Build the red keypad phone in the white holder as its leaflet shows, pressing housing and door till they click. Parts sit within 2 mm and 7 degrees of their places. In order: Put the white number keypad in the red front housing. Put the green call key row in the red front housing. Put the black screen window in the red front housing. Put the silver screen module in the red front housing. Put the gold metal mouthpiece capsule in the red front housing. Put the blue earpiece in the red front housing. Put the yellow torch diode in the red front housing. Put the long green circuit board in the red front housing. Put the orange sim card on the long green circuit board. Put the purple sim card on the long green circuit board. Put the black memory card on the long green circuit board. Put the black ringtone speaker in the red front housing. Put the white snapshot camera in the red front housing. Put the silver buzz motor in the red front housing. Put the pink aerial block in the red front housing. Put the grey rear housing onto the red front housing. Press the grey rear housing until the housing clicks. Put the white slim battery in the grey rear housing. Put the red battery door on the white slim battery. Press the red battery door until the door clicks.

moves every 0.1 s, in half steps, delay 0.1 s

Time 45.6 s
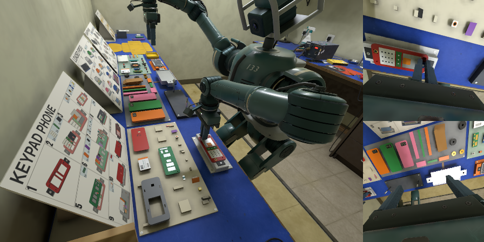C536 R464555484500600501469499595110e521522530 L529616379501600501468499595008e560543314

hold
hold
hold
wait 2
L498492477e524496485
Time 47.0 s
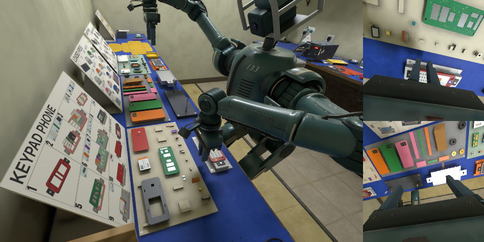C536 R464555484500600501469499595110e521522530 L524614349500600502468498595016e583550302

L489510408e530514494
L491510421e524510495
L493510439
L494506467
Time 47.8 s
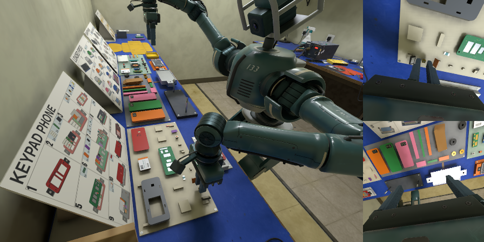C536 R464555484500600501469499595110e521522530 L521617325501600501467499594016e591554300

hold
hold
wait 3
L498510501
L497516500500502500500
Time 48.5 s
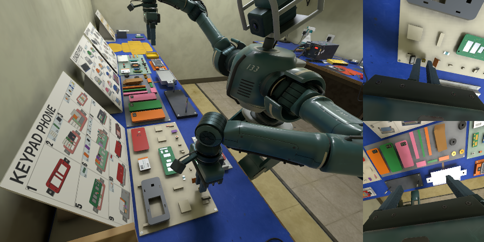C536 R464555484500600501469499595110e521522530 L521617325500600501467499594016e591554300

L499516498
L500510500
hold
hold
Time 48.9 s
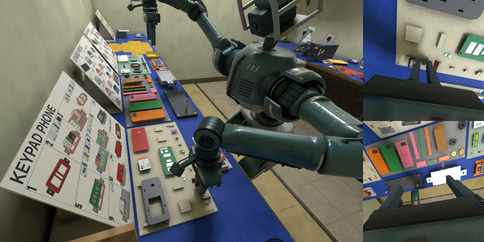C536 R464555484500600501469499595110e521522530 L521620325500600501468499595016e590555300

L500500500500500500497
L500500500500500500496
hold
L500500500500500500497
hold
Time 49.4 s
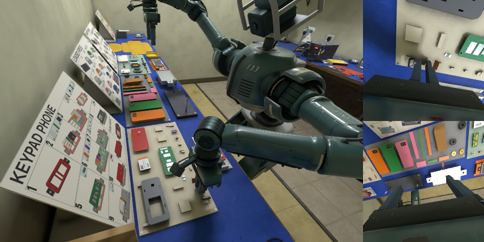C536 R464555484500600501469499595110e521522530 L521620325500600501468499595012e590555300

L500500500500500500497
hold
hold
L500490500
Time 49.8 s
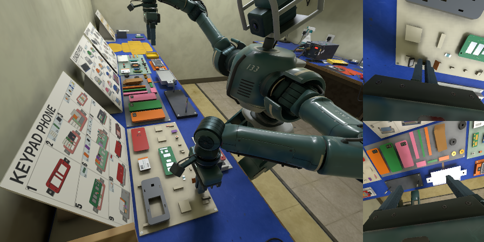C536 R464555484500600501469499595110e521522530 L521620325500600501468499595008e590555300

L501478504
L502478523
L503484547
L505486570
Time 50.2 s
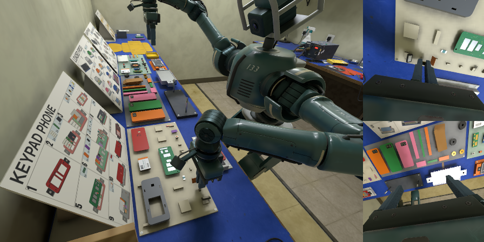C536 R464555484500600501469499595110e521522530 L521616328500600501468499595008e590554300

L506486589
L508488595e458476513
L508492595e453470516
L506496596e448470520
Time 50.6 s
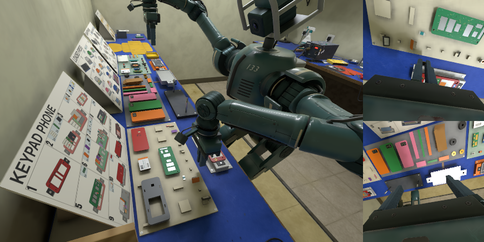C536 R464555484500600501469499595110e521521530 L523614345501600501468499595008e583551302

L506498596
L507500593
L509504592501500502500
L507508579
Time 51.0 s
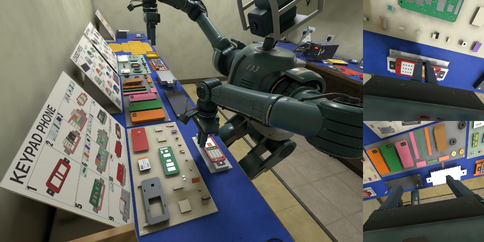C536 R464555484500600501469499595110e521522530 L525613368501600501468499595008e571545308

L504508558
L501512533e472492520
L501514512
L500510500
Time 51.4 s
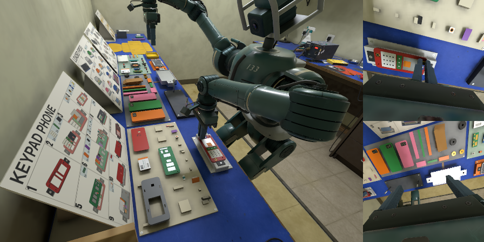C536 R464555484500600501469499595110e521522530 L526615378500600501468499595008e560542314

hold
hold
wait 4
L500500500500500500506
hold
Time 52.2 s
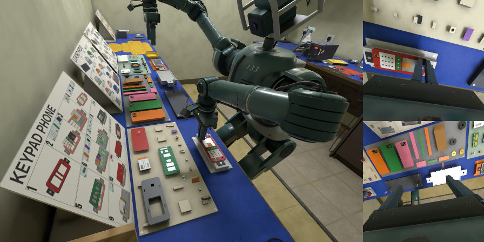C536 R464555484500600501469499595110e521522530 L526616378500600501468499595008e560543314

hold
hold
hold
hold
L489492491500484500500
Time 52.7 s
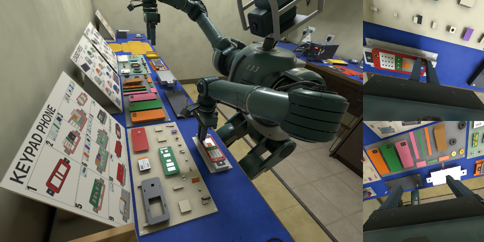C536 R464555484500600501469499595110e521522530 L526616378500600501468499595014e560543314

L476484480500466500500
L465488468500448500500
L459496463500438500540
L457500460500434500540e505500497
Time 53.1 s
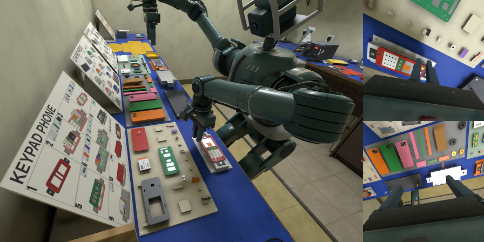C536 R464555484500600501469499595110e521522530 L520614373500600502442499581014e562543313

L457500460500434500536e503494500
L455500461500432500500
L455502461500432500500
L457504460498434501500
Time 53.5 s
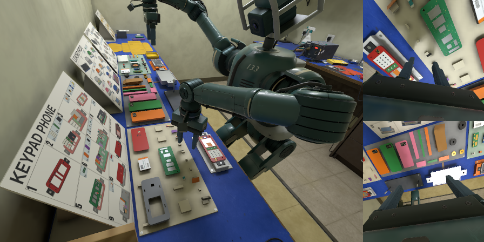C536 R464555484500600501469499595110e521521530 L512614366500600502413499548046e562542313

L457506460498434501500
L455508461500434500500e489498508
L455510461500434500500
L463508468498446501500
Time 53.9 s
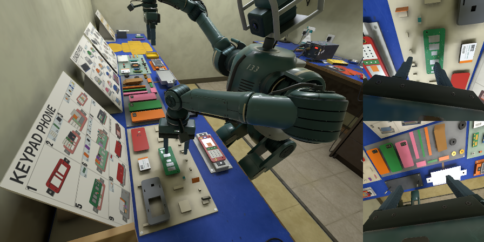C536 R464555484500600501469499595110e521522530 L502616357500600502400500499055e560543314

L473508475498458501500
L486506488500478500500
L495502496
hold
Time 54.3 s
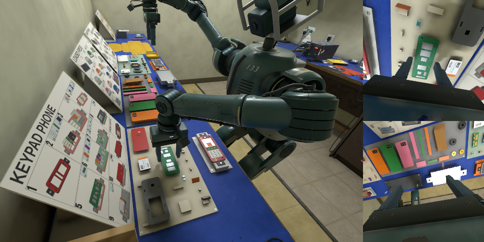C536 R464555484500600501469499595110e521522530 L496617352500600501405500468055e558544315

hold
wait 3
L500508500
L501516502
L501516502
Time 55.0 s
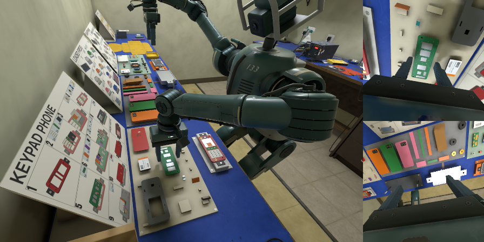C536 R464555484500600501469499595110e521522530 L496617352500600501405500469055e558544315

L500510500
hold
hold
L500500500501498502497
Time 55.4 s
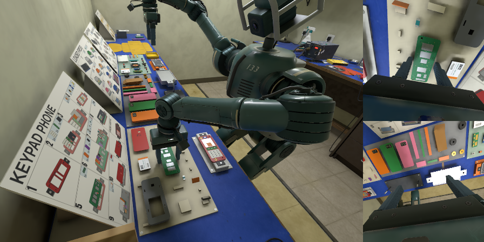C536 R464555484500600501469499595110e521522530 L496620352500600501405500469055e558545315

L500500500501498502496
L500500500500500500497
hold
L500500500500500500497
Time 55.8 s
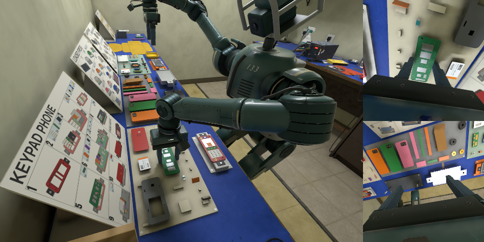C536 R464555484500600501469499595110e521522530 L496620352499600502405500468049e558545315

hold
hold
L500500500500500500496
L500500500500500500508
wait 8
L500490500
L504480502
L521478509
